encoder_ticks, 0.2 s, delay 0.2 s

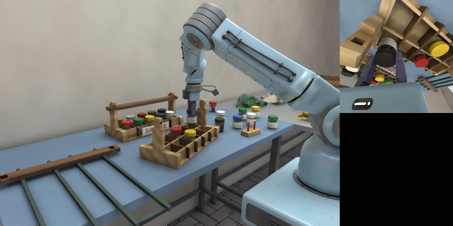R joints -33 54 -64 98 -105 -75 94, 588 -43 116, 0 0 -100, -86 51 0, 44. Torso joints 518. Base. Camera -93 696 383, 72 -64 -26, -67 -75 0
1667,2668,1324,3168,858,1195,3116,44,518,0,0,2048

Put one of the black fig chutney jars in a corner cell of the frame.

1670,2676,1333,3173,868,1208,3103,34,518,0,0,2048
